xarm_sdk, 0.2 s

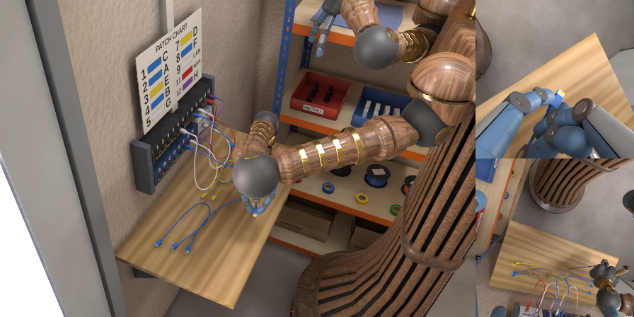R 356 -165 592, -20 14 -97, 43 90 5, 195, tips 0 -118 175, 118 0 175, 0 125 171, -125 0 171. L 486 264 174, -11 47 -88, -19 86 48, 0, tips 0 -21 147, 14 0 182, 0 25 104, -14 1 182. Base. Camera 266 1226 1254, 22 -72 -66, -94 -34 5
right.set_servo_cartesian([356.4, -165.2, 592.3, 177.3, -13.8, 154.9])
right.set_gripper_position(850)
right.move_thumb(0.0, -117.7, 174.7)
right.move_index(117.6, 0.3, 174.9)
right.move_middle(0.0, 124.9, 170.8)
right.move_ring(-124.9, -0.1, 171.1)
left.set_servo_cartesian([485.5, 264.2, 174.0, 151.2, -0.2, -167.6])
left.set_gripper_position(0)
left.move_thumb(0.0, -21.0, 146.6)
left.move_index(14.0, -0.1, 181.9)
left.move_middle(0.0, 24.6, 104.3)
left.move_ring(-13.9, 0.6, 182.0)
base.move(0.0, 0.0, 0.0)

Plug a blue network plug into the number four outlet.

right.set_servo_cartesian([356.5, -165.2, 592.3, 177.2, -13.8, 154.9])
right.move_thumb(0.0, -118.5, 174.6)
right.move_index(117.7, 0.3, 174.8)
right.move_middle(0.0, 124.4, 171.2)
right.move_ring(-124.9, -0.1, 171.0)
left.set_servo_cartesian([494.9, 262.1, 188.1, 151.2, 0.2, -176.6])
left.move_thumb(0.0, -25.9, 139.7)
left.move_index(-0.5, 0.1, 174.1)
left.move_middle(0.0, 25.4, 111.3)
left.move_ring(0.5, 0.4, 174.2)
base.move(0.1, 0.0, 0.0)
